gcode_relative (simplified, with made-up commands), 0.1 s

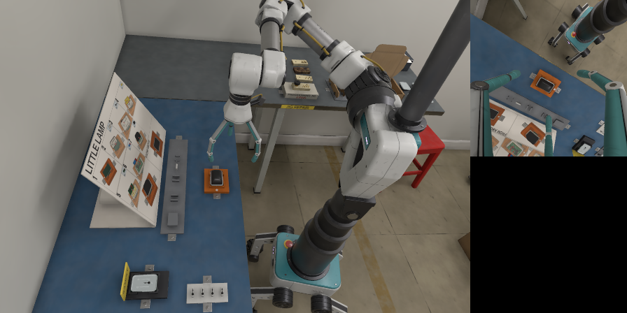R 420 -32 159, 0 0 -100, -24 97 0, 137, tips 0 -75 200, 65 38 200, -65 38 199. Base. Camera 393 627 864, 1 -67 -74, -98 -15 12

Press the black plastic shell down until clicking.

M2
